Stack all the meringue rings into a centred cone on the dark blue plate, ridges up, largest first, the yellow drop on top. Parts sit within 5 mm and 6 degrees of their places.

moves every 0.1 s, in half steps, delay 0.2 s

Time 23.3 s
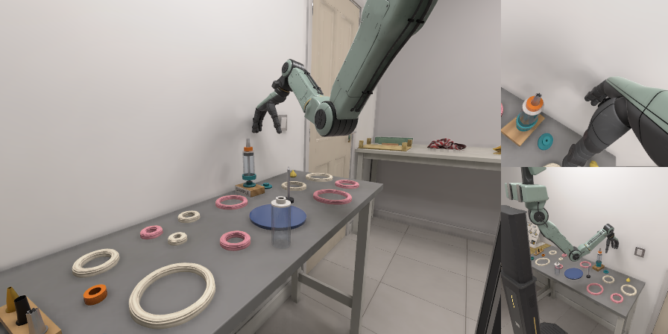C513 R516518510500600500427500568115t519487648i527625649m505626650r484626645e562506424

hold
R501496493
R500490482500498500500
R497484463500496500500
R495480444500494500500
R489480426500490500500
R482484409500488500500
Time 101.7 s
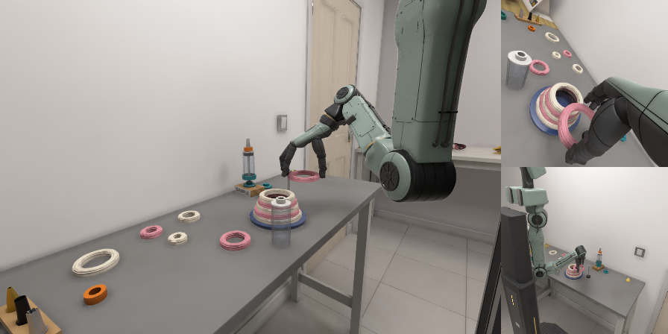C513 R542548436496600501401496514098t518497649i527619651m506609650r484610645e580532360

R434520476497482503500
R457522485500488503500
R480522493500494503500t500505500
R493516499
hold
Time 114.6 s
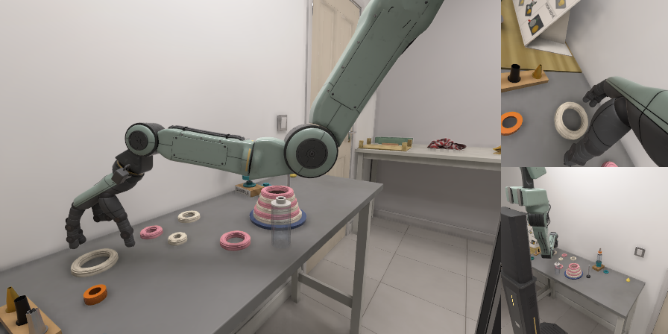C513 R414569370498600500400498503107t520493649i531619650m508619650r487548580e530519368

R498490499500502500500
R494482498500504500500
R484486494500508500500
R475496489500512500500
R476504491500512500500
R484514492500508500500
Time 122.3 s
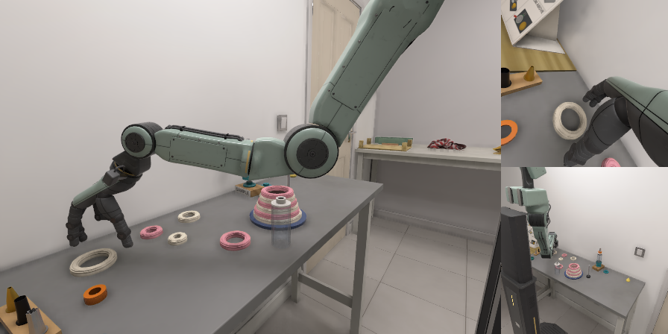C513 R413569371498600501401498512107t519493649i531619650m508619650r487548580e530519366

R475498489498512499500
R476506491498512499500
R485516493500510500500
R493522496500506500500
R498524499
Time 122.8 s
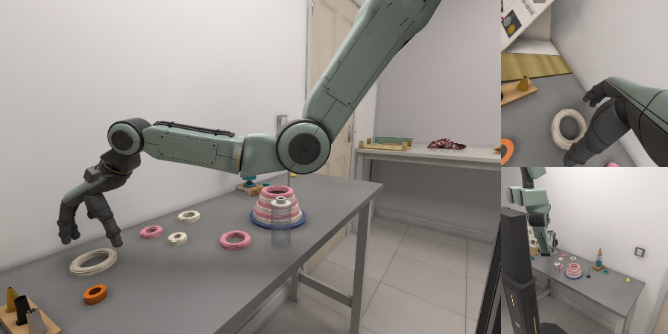C513 R408568369499600500402499520107t519493649i531619650m508619650r487548580e525517365

R500516500
hold
hold
hold
R500512500
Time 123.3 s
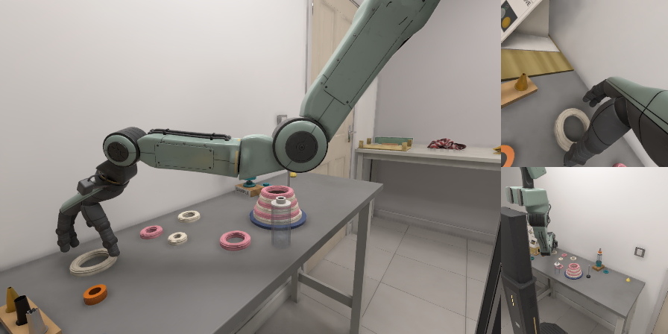C513 R407572368499600500403499523107t519493649i531619650m508619650r487548580e524516365

R500522500
R500524500
R500522500
R500516500
R500508500
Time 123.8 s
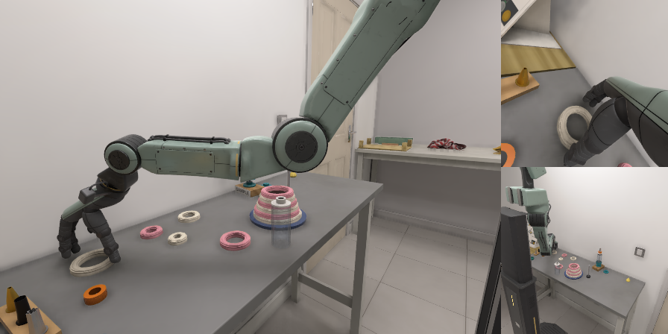C513 R407577368499600500403499523107t519493649i531619650m508619650r487548580e524516364

R500504500
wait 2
Rt500501500m500499500
Rt500504500i500496500m500495500
hold
Rt500503500m500495500
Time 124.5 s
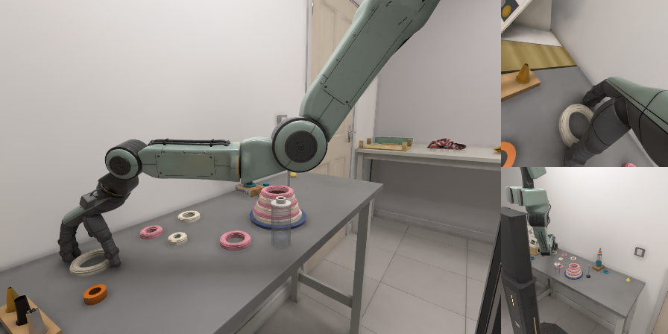C513 R407579368499600500403499523106t519494649i531619650m508618650r487548580e524516364

Rt500503500i500497500m500495500
Rt500503500i500497500m500495500
Rt500503500i500497500m500495500
Rt500503500i500497500m500495500
Rt500503500i500497500m500495500
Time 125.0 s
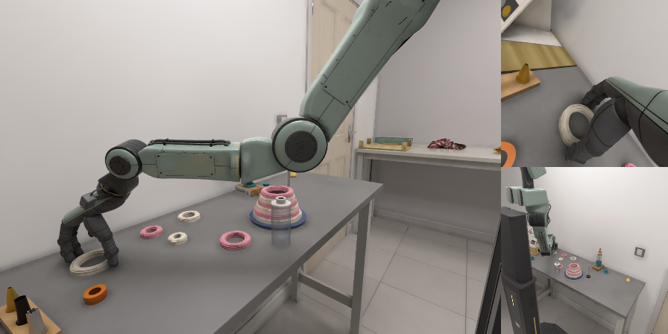C513 R407579368499600500403499523093t520500649i531613650m508610650r487548580e524516364

Rt500503500i500497500m500495500
Rt500498500i500497500m501500500
Ri500497500m500501500
Ri500497500
Rt500499500i500497500
Rt500499500i500497500
